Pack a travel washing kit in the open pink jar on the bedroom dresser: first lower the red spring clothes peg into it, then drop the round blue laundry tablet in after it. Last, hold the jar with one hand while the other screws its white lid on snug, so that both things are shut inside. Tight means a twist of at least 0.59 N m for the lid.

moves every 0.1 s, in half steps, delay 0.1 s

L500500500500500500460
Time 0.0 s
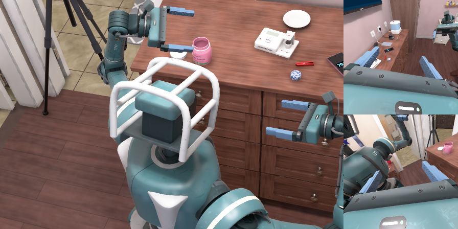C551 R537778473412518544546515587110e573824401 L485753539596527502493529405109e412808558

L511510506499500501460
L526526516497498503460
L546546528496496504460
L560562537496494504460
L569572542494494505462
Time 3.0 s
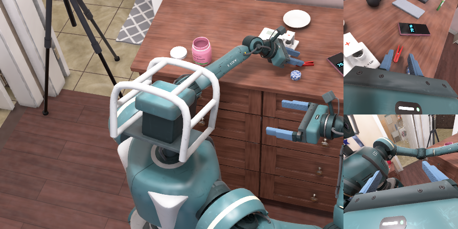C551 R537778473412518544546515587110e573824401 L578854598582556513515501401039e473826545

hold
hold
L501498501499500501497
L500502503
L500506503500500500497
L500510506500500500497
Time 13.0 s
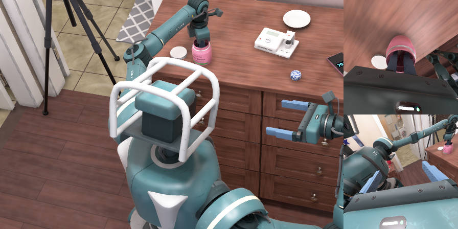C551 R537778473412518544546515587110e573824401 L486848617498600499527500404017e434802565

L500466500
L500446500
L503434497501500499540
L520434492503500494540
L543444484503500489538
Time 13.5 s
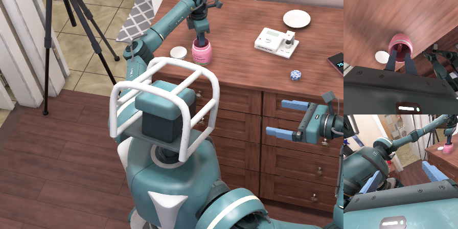C551 R537778473412518544546515587110e573824401 L488834616500600501527501404032e435798565

L574476474503500480500
L595508466507500475500
L602524462508500471500
L602524462507500469500
L605524462507500469500
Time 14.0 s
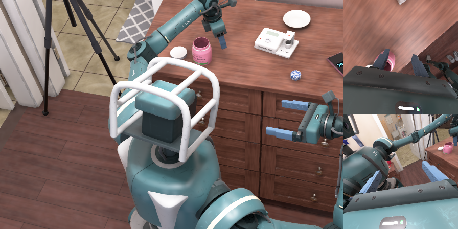C551 R537778473412518544546515587110e573824401 L514835607525597507527500404061e439802565

L605524462508500471500
L603522461510500469500
L602522462508502468500
L602522462507502469500
L603520464507500469500
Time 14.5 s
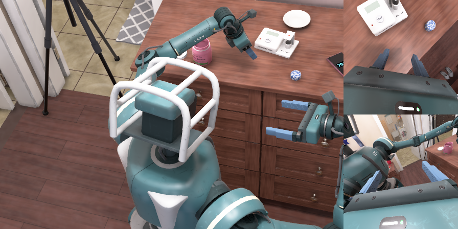C551 R537778473412518544546515587110e573824401 L538841599548587513526500404061e445811562

L602518462510500469500
L602520462510500469500
L600520464508500471500
L597524464507500472500
L583530469507500475500
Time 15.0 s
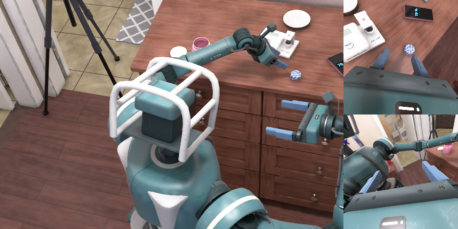C551 R537779473412518544546515587110e573824401 L568847588571568519527500404061e457819557

L565536475506500478500
L536534488
L513530496503500494500
L501516501
L500508500500500500500
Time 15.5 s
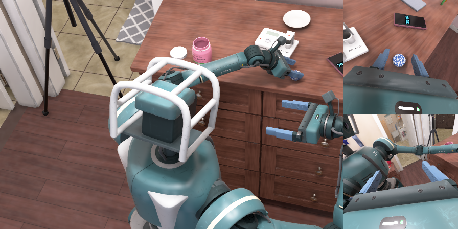C551 R537778473412518544546515587110e573824401 L574854586576561521527501404061e461825552

hold
hold
L499506499500500500497
L499514499
L500522500500500500497
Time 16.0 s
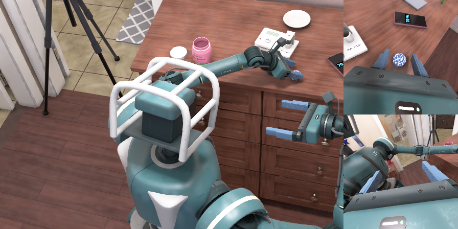C551 R537778473412518544546515587110e573824401 L574856585576562521527500404055e461825552

L500524500500500500496
L500520500
L499514501
L500508500
hold
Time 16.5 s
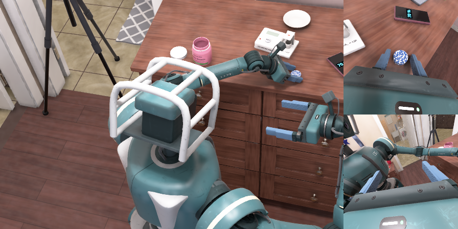C551 R537778473412518544546515587110e573824401 L574860585576562521527500404054e461827551

hold
L499500501500500500497
hold
L500500500500500500497
hold
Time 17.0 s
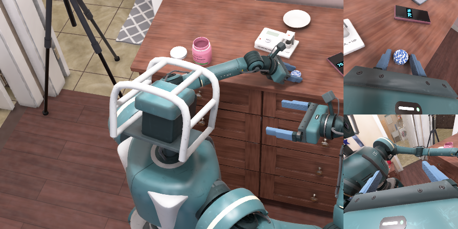C551 R537778473412518544546515587110e573824401 L574860585576562521527500404048e461827551

L500500500500500500497
hold
L500500500500500500497
hold
L500500500500500500497
